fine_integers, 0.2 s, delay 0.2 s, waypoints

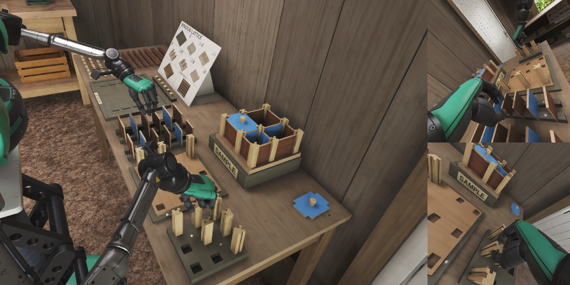R 431 -194 97, 0 -1 -100, 100 1 0, 4, tips 15 32 124, 17 60 125, 7 43 73, -10 40 65, -22 39 59. L 447 244 139, 16 -31 -94, -46 82 -35, 18, tips 15 -30 124, 24 -63 125, 6 -64 125, -10 -40 66, -21 -39 60. Base. Camera 190 -638 703, 42 67 -61, 87 -48 6
43133,-19381,9663,22070,22275,-71,429,1506,3222,12386,1745,5983,12511,662,4318,7296,-975,4014,6456,-2151,3941,5850,44662,24420,13878,-7584,29179,-5272,1818,1530,-3022,12439,2380,-6326,12525,582,-6354,12547,-1022,-3992,6597,-2126,-3898,5974,0,0,0

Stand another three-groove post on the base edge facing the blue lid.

43130,-19375,9662,22028,22230,29,0,2100,7139,10316,2349,2236,10259,662,4318,6997,-975,4013,6170,-2044,3939,5615,44660,24417,13880,-7609,29145,-5239,1798,1524,-3041,12437,2381,-6337,12572,581,-6357,12551,-1032,-3997,6581,-2177,-3864,6046,-29,41,2
